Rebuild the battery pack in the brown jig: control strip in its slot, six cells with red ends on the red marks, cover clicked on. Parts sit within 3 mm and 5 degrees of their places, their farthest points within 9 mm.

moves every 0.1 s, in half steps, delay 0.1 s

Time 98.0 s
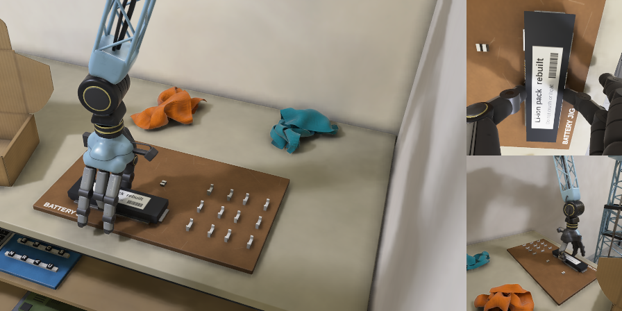C537 R443694471500600501468501405054t500461675i530595676m500538677r470599675e476515454

R500500500
R500502500
R500504500
R500504500
hold
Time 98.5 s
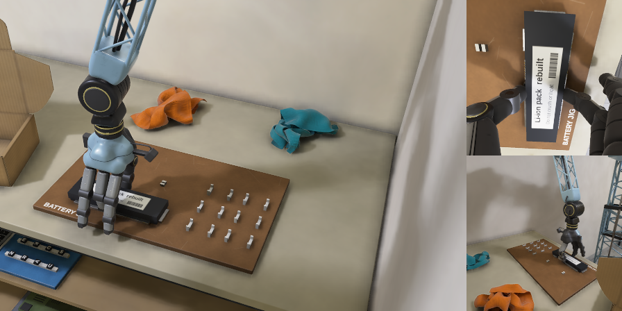C537 R443695471500600501468501405054t500461675i530595676m500538677r470599675e476516454

hold
Rt500515497m500477495
Rt500499500m500499500
Rm500500501
Rm500501500
Rt500500499
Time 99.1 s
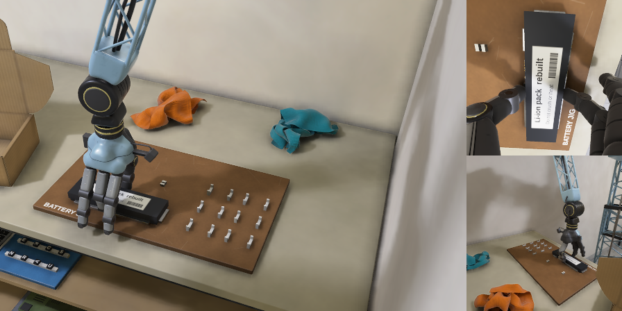C537 R443695471500600501468501405059t500458675i530595676m500540677r470599675e476516454

Rt500499500
Rt500495500i500502499m500504500r500502499
Rt500490500i500515492m500509500r500513492
Rt500491501i500520489m500510501r500519487
Rt500494501i500520488m500506501r500519487
Rt500498501i500516489m500501501r500514490
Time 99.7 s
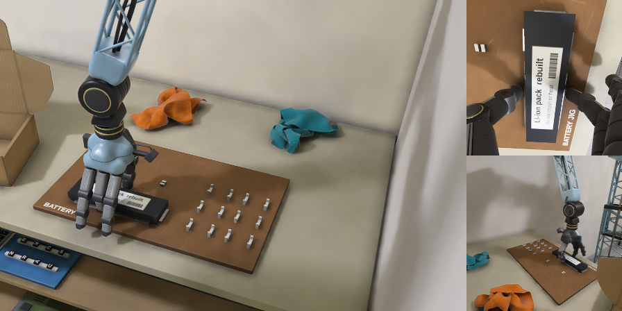C537 R443695471500600501468501405075t500450676i530610668m500548678r470613666e476516454

Ri500510492r500508493
R500498500i500506495
R500492500i500503497r500503497
R500476500i500502498
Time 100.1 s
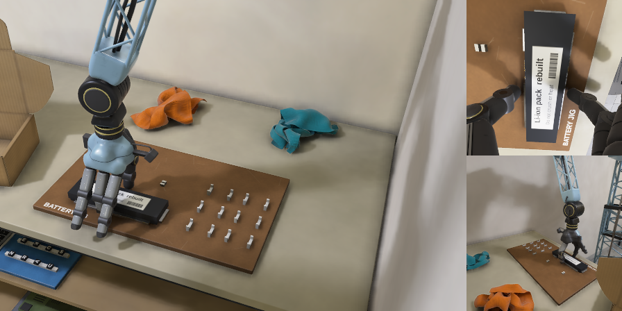C537 R443695471500600501468501405076t500449676i530623658m500548678r470619662e476516454

R499452498502500499500r500505496e519464485
R498434492507500496500r500505496e547458461
R495426482515500494500
R493424479521500493500
